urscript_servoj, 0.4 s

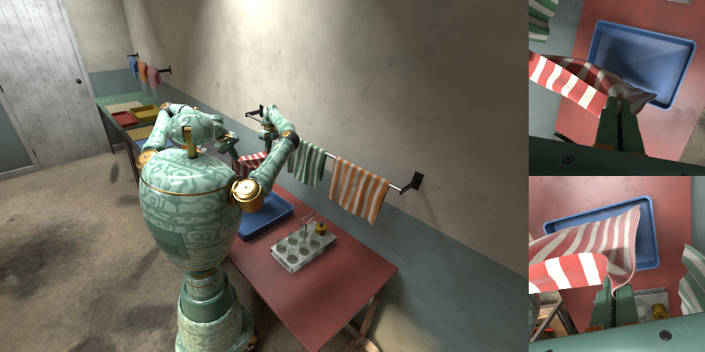R joints 115 11 -104 59 -102 118 -59, 539 -84 399, -11 1 -99, 91 -41 -11, 2. L joints 121 27 -88 126 -110 86 146, 355 5 426, 32 -31 -90, -86 31 -41, 2. Torso joints 400. Base. Camera -636 -635 1084, 75 36 -55, 45 -89 2
servoj([2.0093, 0.1929, -1.8233, 1.0297, -1.7804, 2.0602, -1.0356]) # right
rq_move(250) # right
servoj([2.1193, 0.4715, -1.5419, 2.1993, -1.9117, 1.5050, 2.5428]) # left
rq_move(250) # left
set_torso([0.400])
set_base([0.000, 0.000, 0.0000])

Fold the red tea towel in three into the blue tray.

servoj([2.0406, 0.2339, -1.8393, 1.0721, -1.7760, 2.0952, -1.0569]) # right
rq_move(255) # right
servoj([2.1066, 0.4072, -1.5355, 2.1552, -1.8874, 1.5139, 2.5473]) # left
rq_move(255) # left
set_base([0.000, 0.000, 0.0001])
